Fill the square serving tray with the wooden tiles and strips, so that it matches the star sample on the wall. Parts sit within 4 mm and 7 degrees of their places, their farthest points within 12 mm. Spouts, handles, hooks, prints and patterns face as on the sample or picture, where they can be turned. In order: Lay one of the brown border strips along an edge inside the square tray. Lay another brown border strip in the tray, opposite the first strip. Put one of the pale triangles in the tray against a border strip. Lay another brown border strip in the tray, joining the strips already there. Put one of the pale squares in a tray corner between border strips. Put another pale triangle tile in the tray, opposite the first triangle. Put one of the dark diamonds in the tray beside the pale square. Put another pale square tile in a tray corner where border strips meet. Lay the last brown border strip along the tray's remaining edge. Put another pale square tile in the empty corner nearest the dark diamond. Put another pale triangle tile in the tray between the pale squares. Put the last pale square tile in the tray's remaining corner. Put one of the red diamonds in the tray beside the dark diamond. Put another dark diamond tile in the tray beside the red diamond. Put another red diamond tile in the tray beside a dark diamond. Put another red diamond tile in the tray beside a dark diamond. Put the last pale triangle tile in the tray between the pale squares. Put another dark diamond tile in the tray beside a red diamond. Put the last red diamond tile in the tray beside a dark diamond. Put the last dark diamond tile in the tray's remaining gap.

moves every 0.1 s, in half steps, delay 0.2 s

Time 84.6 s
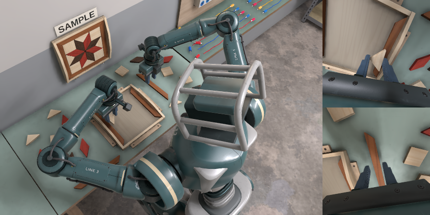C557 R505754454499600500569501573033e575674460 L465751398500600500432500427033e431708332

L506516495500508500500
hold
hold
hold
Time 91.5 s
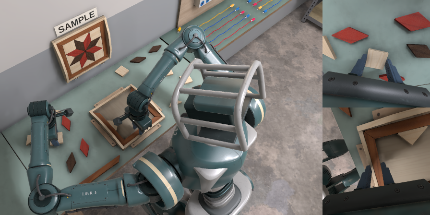C557 R494752389500600501433500574026e541675440 L412754376500600501529501404048e430710304

R544492547500510500500 L580476511500484500500
R557500561500512500500 L602488516500480500500
R566500570500514500500 L617496519499478498500e498488519
R571500574500514500500e590494551 L624500520499476498500e496490529
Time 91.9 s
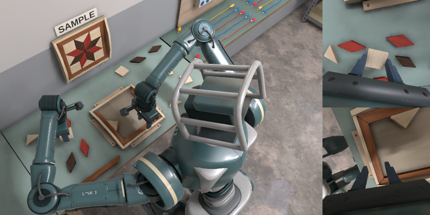C557 R502750397500600500438500578046e552672448 L427750379500600501538501408048e430709305

R571500574500516500500e594496544 L626500519500476500500
R571500574500516500500e601502541 L626500519500476500500
R571500574502514499500 L624500520499476498500
R564500569502512499500 L613500519501476497500
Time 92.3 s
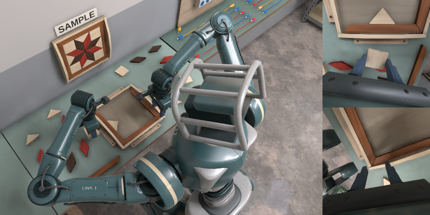C557 R517750412499600500447500585046e572672458 L452750383499600500553501415048e429707313

R554502558500512500500 L598500516502480499500
R545510545499510498500 L578508512500484500500
R533516535501506497500 L559514511499488498500
R521520523502504499500 L538520505499492498500
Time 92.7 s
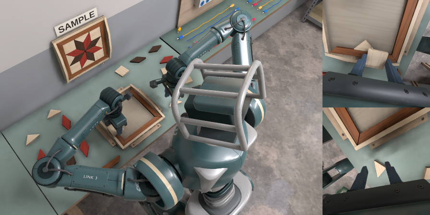C557 R529751425499600500454500589046e590676463 L473750387499600500564501424048e430706326

R513520513 L521520503502494499500
R507512505500502500500 L510514502
hold
R498500501 L500500500
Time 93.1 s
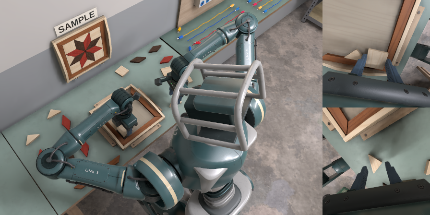C557 R532754428500600500456500590046e595679464 L479754388500600501568501427048e430707331

hold
R500502500 L500500500
R500510500e495498498 L500508500
R499520498500502500500e491500500 L500514500499500498500
R499524498 L500514500
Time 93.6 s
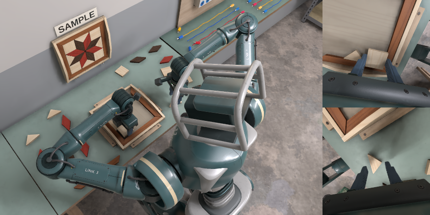C557 R532755428500600500456500590046e594679464 L479755388500600501568501427048e430708331

R500522500 L500512500
R500516500 L500510500
R500510500 L499508498
L500506496
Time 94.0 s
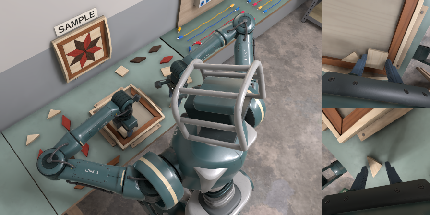C557 R532760428500600500457500590046e592680465 L479757388501600500568500427048e430709331

L499504494
L499502494
hold
hold
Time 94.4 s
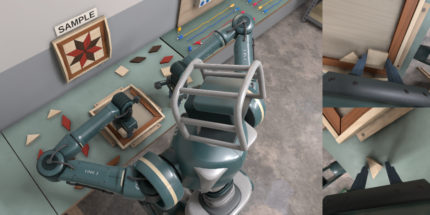C557 R532760428500600500457500590046e592681465 L479758386501600500568500427048e430710329

hold
R500500500500500500480 L500500500500500500510
L500500500500500500506
hold
hold
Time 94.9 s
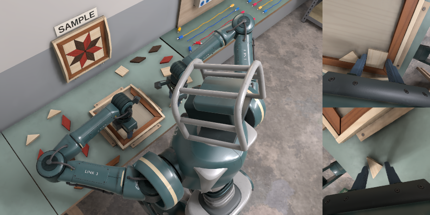C557 R532760428500600500457500590034e592681465 L479758386501600500568500427056e430710329

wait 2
R500494500500500500492e499500498 L500492500e500488500
R500480500e510490497 L500478500
R496466502500496500500 L495466498
R490458498500488500500 L487458491500496500500
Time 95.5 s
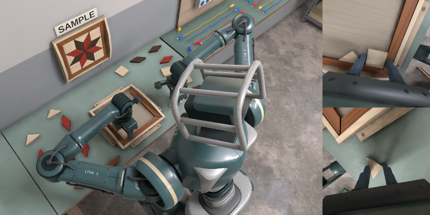C557 R532759428500600500457500590033e593680465 L479757386501600500568500427054e430708329

R480458496500474500500 L471466483500492500492
R472464494500462500500 L457482472500488500500
R462472492500448500500 L444496463500484500500
R454480489500438500500 L432502454500480500500
